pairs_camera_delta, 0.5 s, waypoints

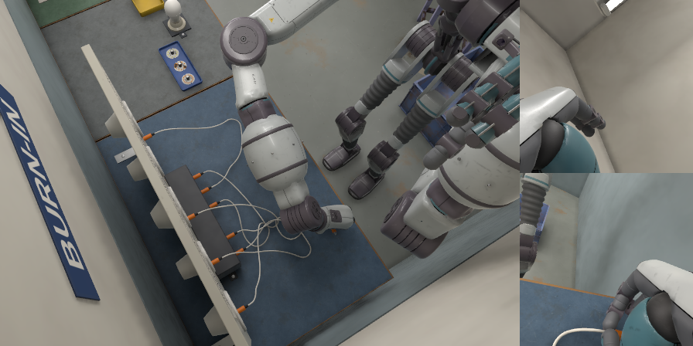R 212 154 1225, -2 35 94, 100 -7 5, 0, tips 24 50 132, 28 68 135, 9 55 84. L 198 -33 417, -80 60 4, 20 20 96, 119, tips 21 14 152, 30 -130 154, 6 -130 154. Base. Camera 2021, 2 -35 -94

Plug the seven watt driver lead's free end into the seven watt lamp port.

R: position x=-100 y=-62 z=-39 rotation rx=+1.5 ry=+7.9 rz=+19.4 thumb thumb_x=+1 thumb_y=+2 thumb_z=+0 index index_x=-1 index_y=-2 index_z=-1 middle middle_x=+0 middle_y=+0 middle_z=+3 | L: position x=-1 y=-1 z=+1 rotation rx=+0.0 ry=+0.0 rz=-0.1 thumb thumb_x=+0 thumb_y=+0 thumb_z=+0 index index_x=+0 index_y=+0 index_z=+0 middle middle_x=+0 middle_y=+0 middle_z=+0 | base forward=+0 left=+0 turn_left=+0.0
